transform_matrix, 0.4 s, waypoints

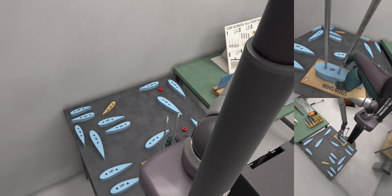R 306 -97 86, 1 34 -94, 100 -6 -1, 54, tips 15 12 124, 24 81 126, 7 81 126, -10 41 63, -21 39 58. Base. Camera -154 333 1041, 61 -37 -71, -48 -88 4
matrix: 0.054 0.998 0.015 0.306 0.937 -0.056 0.345 -0.097 0.345 -0.005 -0.939 0.086; gripper: 0.054; thumb: 0.015 0.012 0.124; index: 0.024 0.081 0.126; middle: 0.007 0.081 0.126; ring: -0.010 0.041 0.063; little: -0.021 0.039 0.058
base: 0.000 0.000 0.000

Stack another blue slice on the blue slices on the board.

matrix: 0.136 0.989 0.051 0.359 0.929 -0.145 0.341 -0.167 0.345 0.001 -0.939 0.144; middle: 0.007 0.082 0.125; ring: -0.010 0.041 0.065; little: -0.021 0.039 0.059
